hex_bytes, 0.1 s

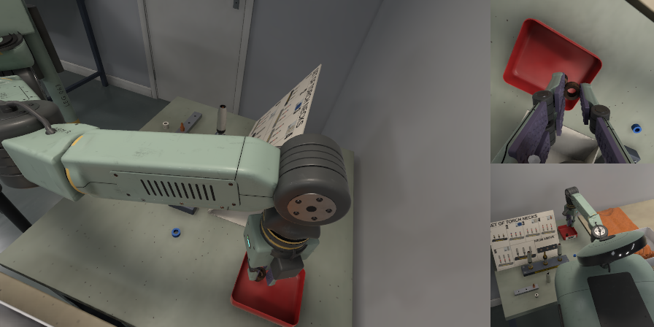R 86 416 155, -1 100 1, -98 -1 -20, 17. Base. Camera 526, 10 71 70, 99 -14 0

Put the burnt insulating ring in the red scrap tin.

82A7E788D7F97F18F8E61800800800
